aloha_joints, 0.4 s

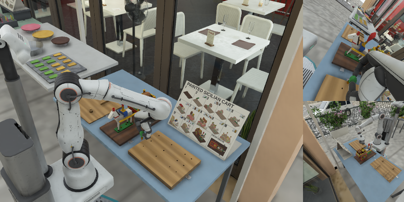R joints 30 -3 121 9 91 -147, 418 -71 90, 0 -1 -100, 24 97 -1, 8, tips 24 44 154, 25 84 156, 9 64 89, -14 60 80, -31 59 73. Torso joints 386. Base. Camera -287 -797 1048, 59 56 -59, 71 -71 3
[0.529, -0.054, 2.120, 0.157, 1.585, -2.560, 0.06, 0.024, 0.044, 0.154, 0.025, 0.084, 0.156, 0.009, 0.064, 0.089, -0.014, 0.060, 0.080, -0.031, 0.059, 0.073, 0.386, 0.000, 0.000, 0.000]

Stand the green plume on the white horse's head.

[0.388, -0.185, 2.053, 0.062, 1.765, -2.479, 0.00, 0.025, 0.053, 0.151, 0.027, 0.076, 0.153, 0.009, 0.064, 0.089, -0.015, 0.060, 0.080, -0.030, 0.059, 0.073, 0.386, 0.000, 0.000, 0.000]
